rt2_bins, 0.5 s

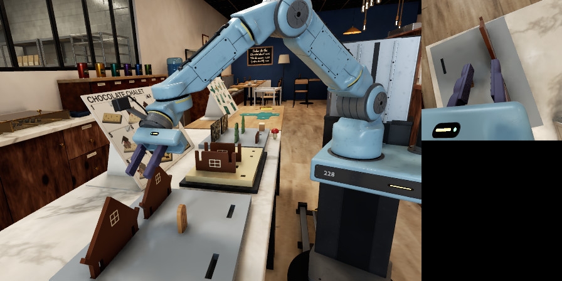R 727 -279 960, 76 17 -63, 22 -98 0, 30. Base. Camera 986 111 1132, -76 -59 -27, -61 79 -5

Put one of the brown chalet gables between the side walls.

0 162 129 116 126 135 159 149 128 128 128
